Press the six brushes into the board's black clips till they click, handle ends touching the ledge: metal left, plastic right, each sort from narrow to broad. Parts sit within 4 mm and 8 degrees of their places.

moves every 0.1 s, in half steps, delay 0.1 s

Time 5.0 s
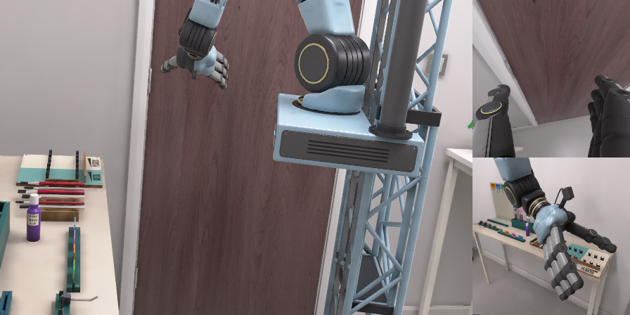C517 R478586750498547588600502502152t500408676i530590678m500590678r470590678e518444678

hold
Ri500503499r500503499
Ri500513494r500513494
Ri500520490r500520490
Ri500527483r500527483
Ri500521485r500521485
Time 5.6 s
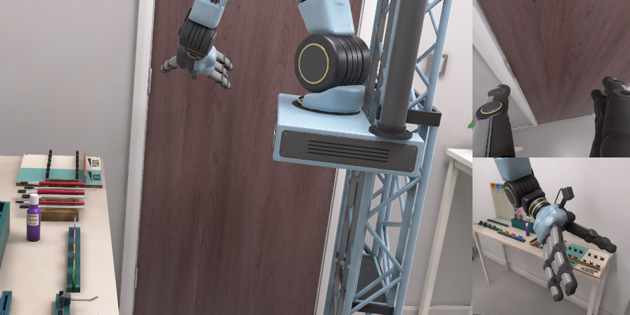C517 R478586750498547588600502502152t500408676i530606671m500590678r470606671e518444678

Ri500514489r500514489
Ri500507494r500507494
hold
hold
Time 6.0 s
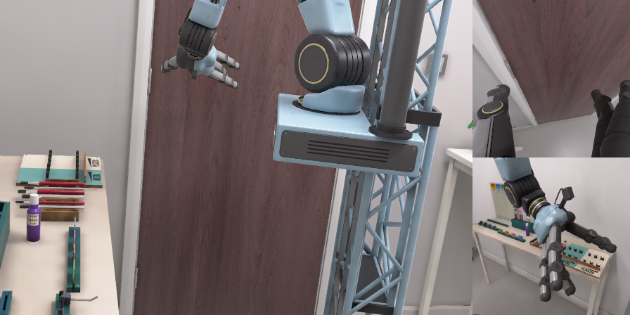C517 R478586750498547588600502502152t500407676i530624657m500590678r470624657e518444678

R497500497t500504500m500497500
R495500493498498499500t500507500m500493500
R489502488498492496500t500510500m500490500
R483504480498488496500t500510499m500490499
R474506469497486495500t500509499m500490499
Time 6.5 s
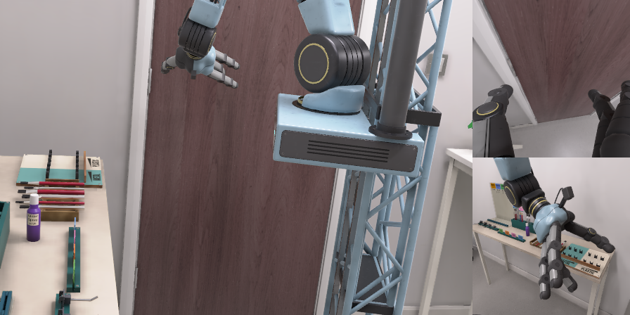C517 R477586748496548588600501504145t500415676i530625657m500583679r470625657e518444677

R466506460497482492500t500508500m500490500
R460508449495476490500t500507500m500490500
R455510442494472489500t500506500m500489500
R450512436493470486500t500507500m500489500
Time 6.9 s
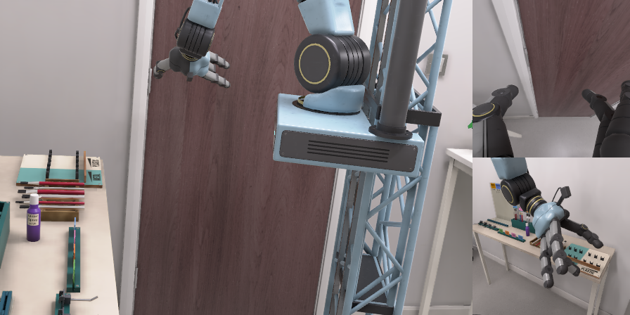C517 R468588738485552584598494521119t500426676i530625657m500568678r470625657e517443673

R447512430493468486500t500507500m500489500e497496485
R445512429493466486500t500508499m500489500
R448514429493466486500t500509499m500489500
R449514427491468486500t500509500m500489500
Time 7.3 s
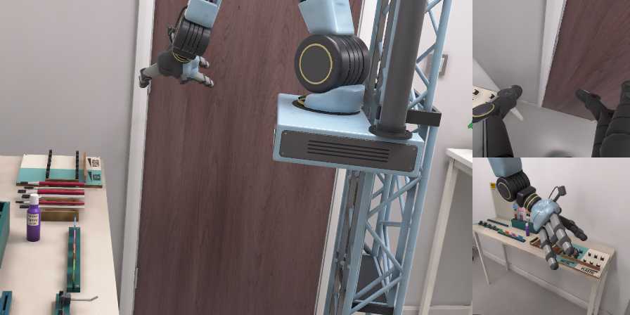C517 R458591725473557578590486541100t500433676i530625657m500556678r470625657e516443670

R449514424491468486500t500509500m500495500
R451514426493466486500t500509500m500495500
R451514423493466486500t500509500m500496500
R452514424491468486500t500509500m500496500e501498490
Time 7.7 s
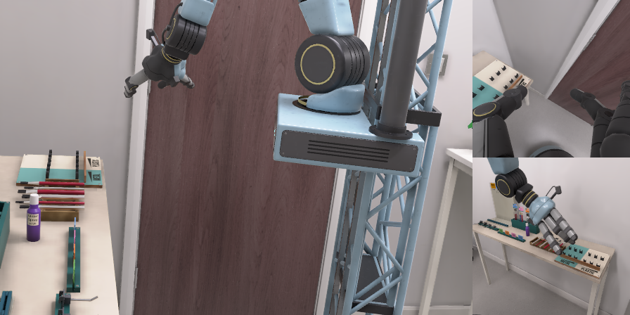C517 R445595706461565565573479565079t500444676i530625657m500546678r470625657e514442664

R455514424491468486500t500510500
R458514424491466486500t500504500i500499501m500492499r500499501
R456514419492466485500t500512499i500494505m500479496r500494505
R457512421493466486500t500502500i500501500m500501500r500501500
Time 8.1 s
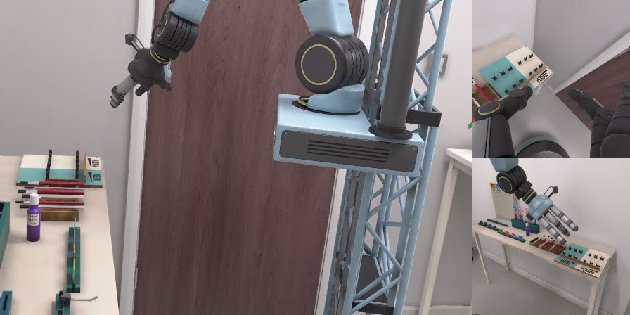C517 R435598689454573550552477582064t500452676i530624657m500539677r470624657e513442662

R459514422492468488500t500501500
R462514422491468486500
R460512421492466485500i500501499r500501499e487504494
R463512420492466485500
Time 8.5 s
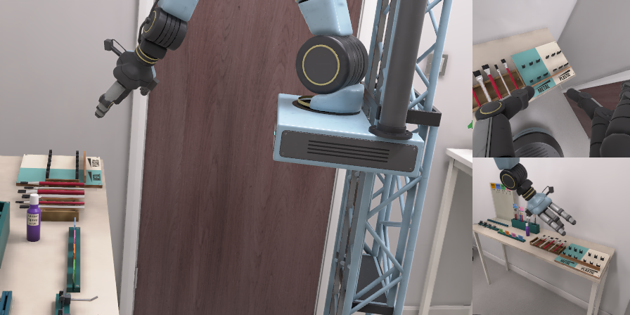C517 R426601671452580535528477593063t500455676i530624657m500542678r470624657e509442659

R465514422491468486500
R473510437492474491500
R483504464497484495500
R492502482498492496500
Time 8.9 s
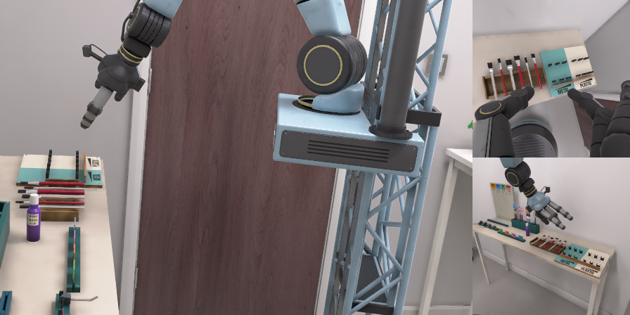C517 R419604655453586521506480598064t500455676i530624657m500542678r470624657e506443656

R493502483497494497500
R493502483497492497500
R495502485497492497500e497500482
R495504485498494496500e493498465
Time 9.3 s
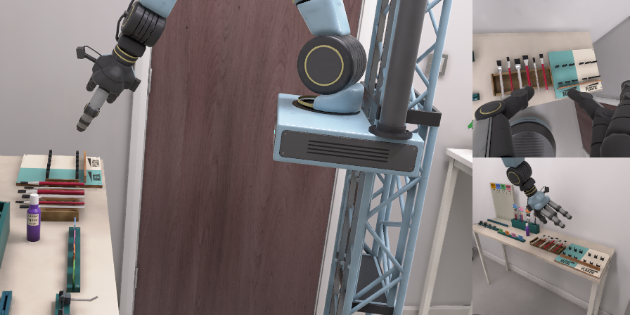C517 R417604652454587517500481598064t500455676i530624657m500543678r470624657e505443653

R494504482500494497500e491496452
R493502483500494497500e493496447
R493500483500494497500e495498445
R493502483498492496500e495498445
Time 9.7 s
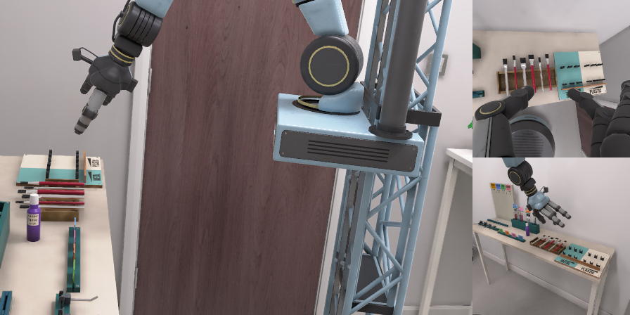C517 R416605648456588514495482598064t500455676i530624657m500543678r470624657e503443642

R494504482498492496500e492500445
R494504482498492496500e493502447
R493502481500494497500e494504449
R493502481500492497500e495506451
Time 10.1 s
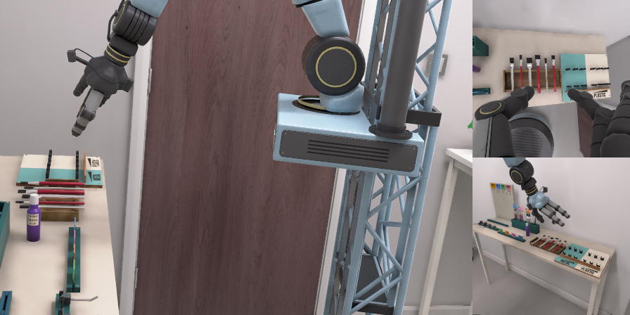C517 R415606645457590510489484598064t500455676i530624657m500543678r470624657e502443634

R491504477498490496500e493508447
R490504475497490495500e492508448
R493502478498492496500e493506465
R496502486500494497500
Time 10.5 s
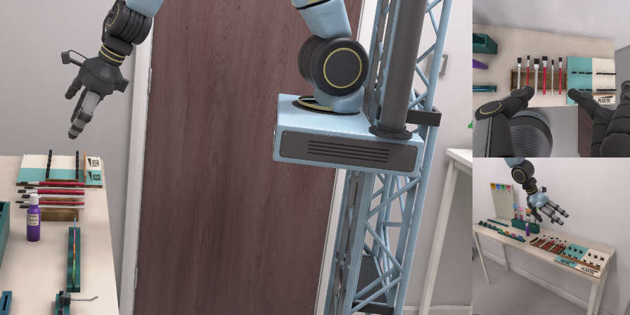C517 R413606639460591505481486597064t500455676i530624657m500543678r470624657e500445621

R497500495
R498500496
hold
R502500501
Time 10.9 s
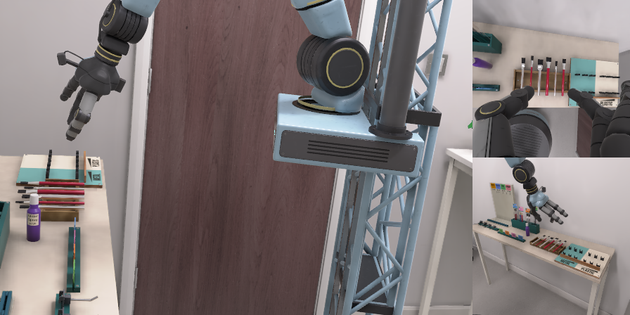C517 R412607637460592505479486597064t500455676i530624657m500543678r470624657e500445619

hold
hold
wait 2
R498500496t500503500m500498500
R495500490500500503500t500506500m500494500
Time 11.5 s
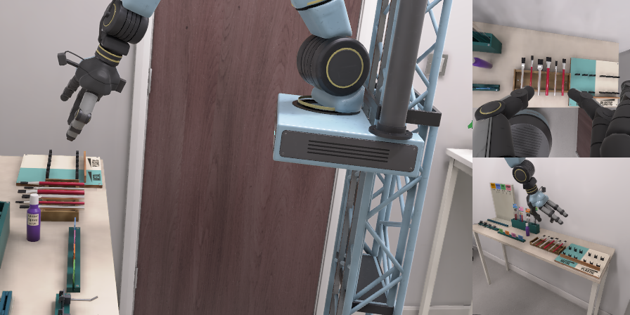C517 R412607637460592505479486597064t500455676i530624657m500543678r470624657e500445620

R490504481t500509500m500491500e495502509
R487508475502500501500t500511500m500489500e489506501
R490520475t500512500m500488500e480510517
R493532483500500503500t500512500m500488500e469514539
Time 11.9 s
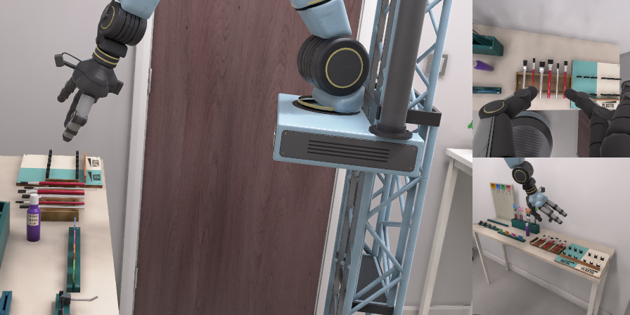C517 R410607634459591505479485597048t500463676i530624657m500534678r470624657e499446620

R494540492502500504500t500512500m500489500e461520551
R495552493t500502500m500498500e454528553
R498562493500500503500t500510497i500496503m500485495r500496503e443538554
R497568495500500503500t500502500i500501500m500498500r500501500e437544557
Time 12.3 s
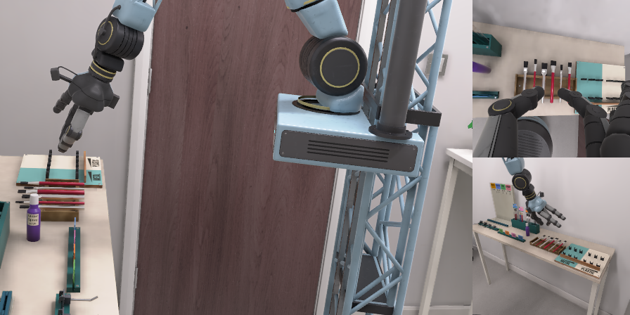C517 R409618631458590507479483596024t500475676i530624657m500522678r470624657e487453631

R498568496502500504500t500504500m500498501e437548554
R500564497502500504500t500503500i500501499m500497500r500501499
R500556497500500506500t500513495i500494505m500480492r500494505
R500546500t500501501i500501500m500501501r500501500
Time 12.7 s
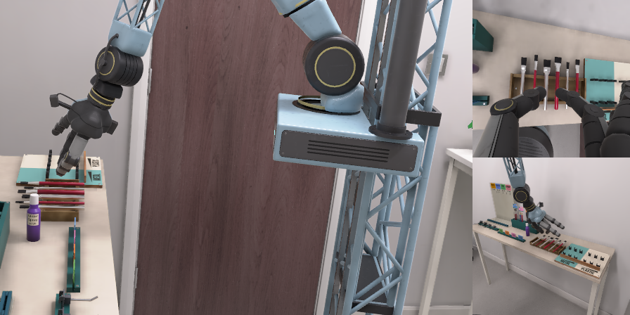C517 R409633630455589508480481596012t500480675i530624657m500515677r470624657e474463640

R502538501500500503500t500504499i500499501m500496499r500499501
R500526500t500495502i500503498m500511504r500503498e477528520
R500516500502498501500
R502508501
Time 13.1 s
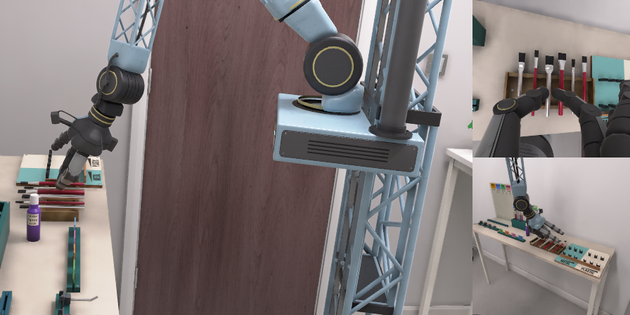C517 R408640630454588509480480596007t500483674i530624658m500513676r470624658e469469644

R501504498502500501500t500498501
hold
hold
hold
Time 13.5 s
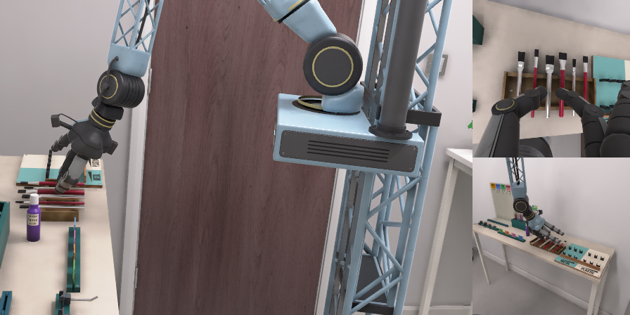C517 R409641630453588509480479596015t500480676i530625657m500518678r470625657e469469644

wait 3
R499516502
R499532502
R497534500
R498524499497498500500
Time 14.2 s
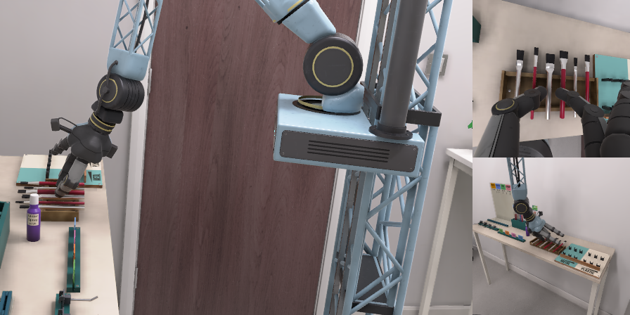C517 R408644630453588509480479596015t500480676i530625657m500518678r470625657e466472645

R500514500
R499510502500500500500t500501500m500499500
R497504500t500505500m500496500
R496502499
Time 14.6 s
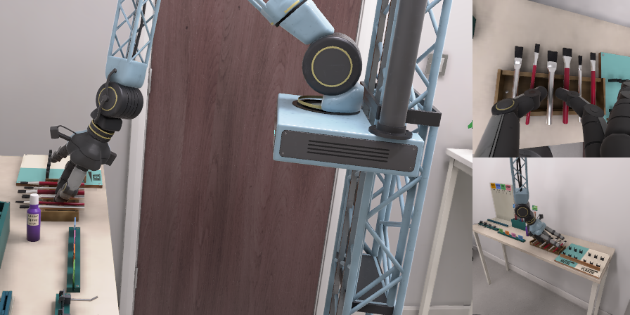C517 R408648630453588508479480596014t500480676i530625657m500517678r470625657e463476647

R499500502t500504500m500496500
R500498500t500499500m500501500
R500490500t500509496i500498502m500485493r500498502
R499480502t500520491i500495505m500469484r500495505
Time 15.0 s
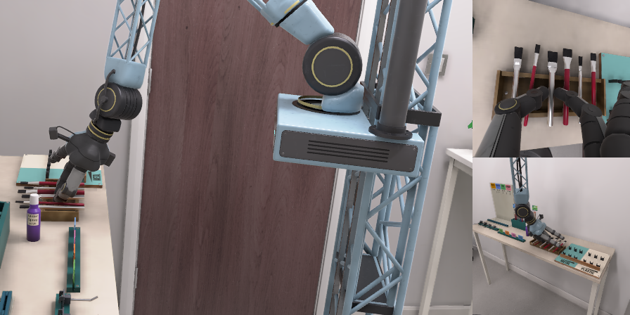C517 R408648630453588508479480596009t500483676i530625657m500515678r470625657e463476646

R499466507t500527486i500491507m500460476r500491507
R497454519i500492507m500462477r500492507
R489456546t500526486i500492506m500462477r500492506
R483466575i500492506r500492506
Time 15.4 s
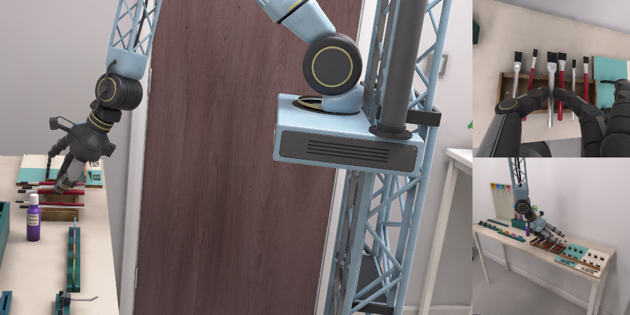C517 R407641632453588508479480596003t500485675i530617664m500512676r470617664e468470646

R478480595i500492505r500492505
R476490601i500492505r500492505
R476498604i500493504r500493504
R476500604i500493504r500493504
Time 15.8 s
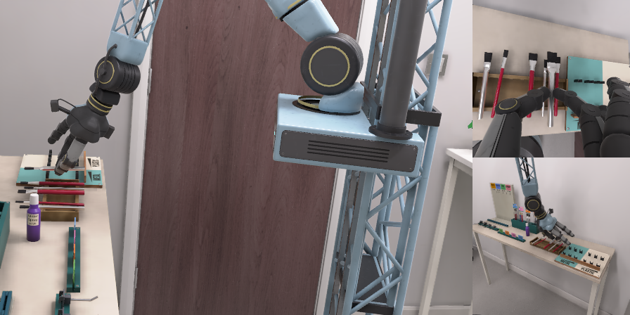C517 R402636654453588508479480596003t500486675i530606671m500512676r470606671e474467660

R478500602
R479502598i500496502r500496502
R478506589
R481512576i500497501r500497501
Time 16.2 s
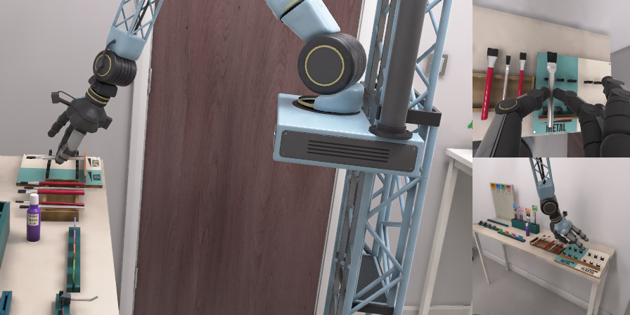C517 R398637673453588508479480596003t500486675i530600674m500512676r470600674e476469671

R487518558
R493524539i500497501r500497501
R494522522i500497501r500497501
R498518509
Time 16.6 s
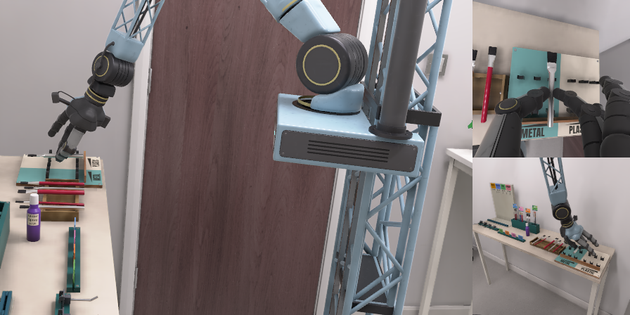C517 R394640686453588508479480596003t500486675i530597675m500512676r470597675e476475681

R499508502
hold
hold
hold
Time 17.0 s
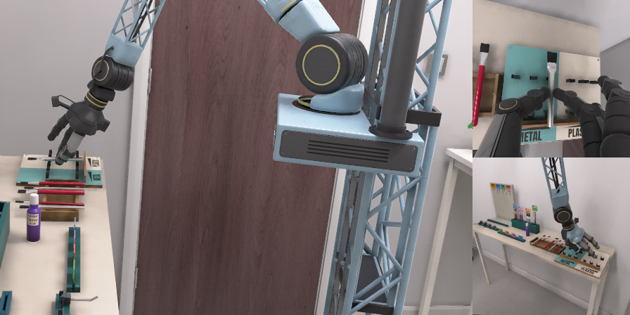C517 R394643688453588508479480596003t500486675i530595676m500512676r470595676e475477683

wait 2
R503510500500500503500t500514494m500479491
R503520500499502504500t500499500m500499500
R504520501499502504500m500500499
R504514501499502504500t500499500m500500499e507518535
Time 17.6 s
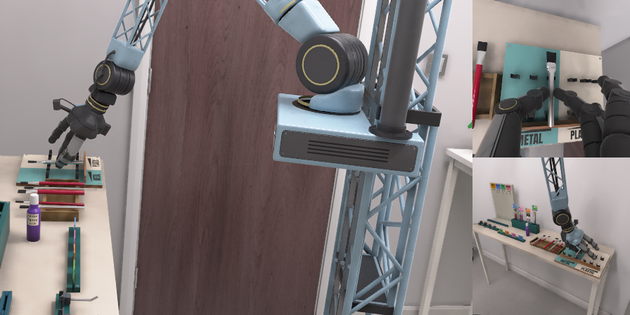C517 R394646688451587508481480596006t500484675i530595676m500514678r470595676e475479686

R504508501m500500499e508512528
R504504501t500499500e504506514
R503500497t500498500m500501500e502500504
Re502500501
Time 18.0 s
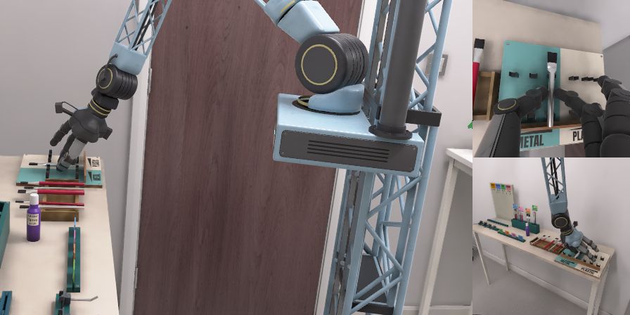C517 R395647688450586509482480596010t500483675i530595676m500515677r470595676e476481690

R500498500
R500494500t500500501i500530481m500501501r500530481
R500486500t500504501m500498501
R500482503m500497501
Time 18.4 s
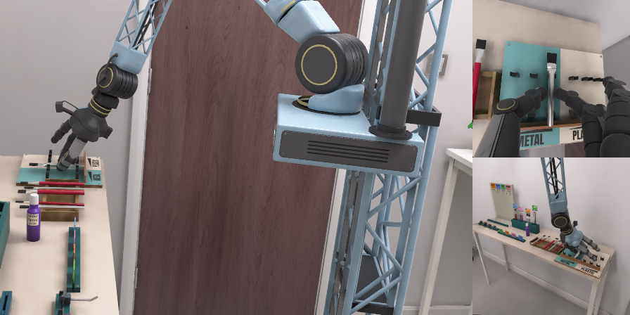C517 R395646688450586509482480596011t500482676i530618663m500516678r470618663e476480690

R500488503t500505500m500496500
R500494500t500506500m500495500
R500498500t500506500m500495500
R500500500m500495500
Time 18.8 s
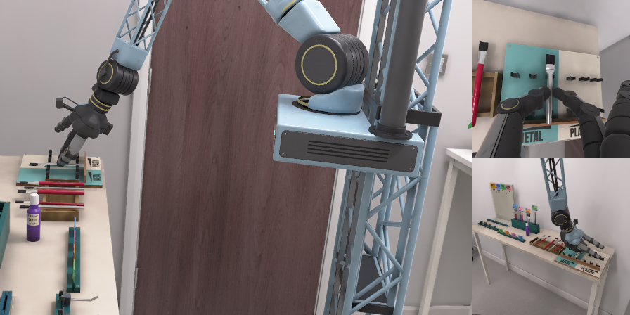C517 R396644688450586508482480596000t500489676i530624657m500511678r470624657e477479689

R500504500t500503498m500496498
R500508500t500512494i500498502m500482491r500498502
R500512500t500508497i500491508m500488495r500491508
R500516500t500503499m500495499
